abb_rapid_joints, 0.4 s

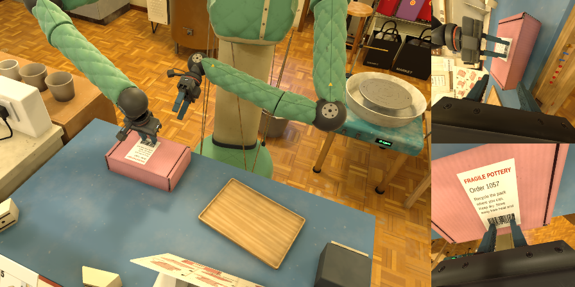R joints 69 61 -93 114 86 -80 67, 594 -313 88, -27 7 -96, -26 -96 0, 30. L joints 53 9 -101 122 -13 -101 -1, 497 -227 139, 85 -23 -47, -46 13 -88, 60. Torso joints 795. Camera 1379 -34 888, -71 -4 -71, -11 99 5
T_ROB_R: MoveAbsJ [68.8,61.1,-93.1,113.8,86.3,-80.4,67.5], vmax, fine, tool0;
T_ROB_R: g_MoveTo 30.0;
T_ROB_L: MoveAbsJ [52.7,8.8,-101.4,121.7,-12.7,-101.1,-0.9], vmax, fine, tool0;
T_ROB_L: g_MoveTo 59.8;
Set_torso [795.2];

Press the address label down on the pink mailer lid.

T_ROB_R: MoveAbsJ [72.2,62.8,-91.5,116.9,87.7,-83.0,68.9], vmax, fine, tool0;
T_ROB_R: g_MoveTo 60.0;
T_ROB_L: MoveAbsJ [52.7,8.8,-101.5,122.0,-12.9,-101.4,-0.9], vmax, fine, tool0;
